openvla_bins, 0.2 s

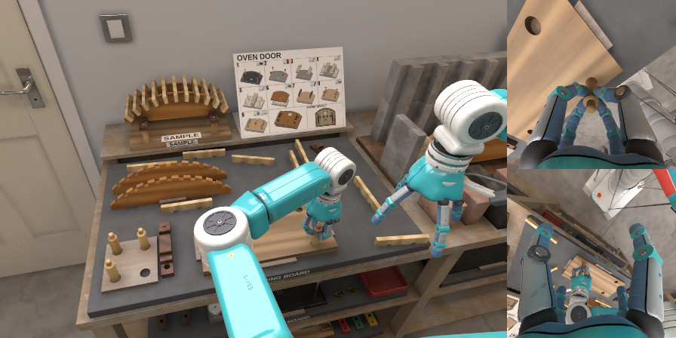R 290 86 592, -3 77 64, -100 3 -7, 126, tips 0 -73 123, 72 0 123, 0 72 123, -72 0 123. L 166 157 857, -3 75 66, 96 -15 22, 14, tips 0 13 122, 14 0 122, 0 -14 122, -14 0 122. Base. Camera 1551, 3 -77 -64

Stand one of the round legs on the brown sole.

128 128 128 128 128 128 255 128 128 128 128 128 128 128 128 128 128 128 128 128 133 132 128 128 128 0 128 129 129 128 127 128 128 128 129 128 127 128 128 128 128
